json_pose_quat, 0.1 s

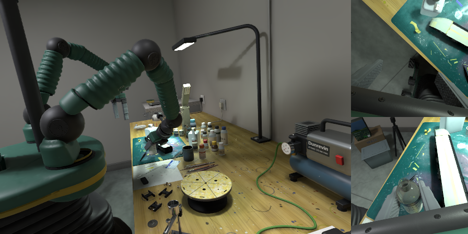R 468 0 819, 0 79 -61, 100 0 -1, 36. L 480 288 951, 0 0 -100, 0 -100 0, 110. Base. Camera -64 -811 1162, 65 73 -21, 72 -68 -11
{"right": {"position": [0.468, 0.000, 0.819], "rotation": [0.312, -0.637, -0.634, -0.309], "gripper": 0.036}, "left": {"position": [0.480, 0.288, 0.951], "rotation": [0.000, 1.000, 0.000, -0.001], "gripper": 0.110}, "base": [0.000, 0.000, 0.000]}

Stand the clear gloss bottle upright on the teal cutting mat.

{"right": {"position": [0.468, -0.001, 0.808], "rotation": [0.309, -0.637, -0.634, -0.309], "gripper": 0.034}, "left": {"position": [0.480, 0.288, 0.950]}}
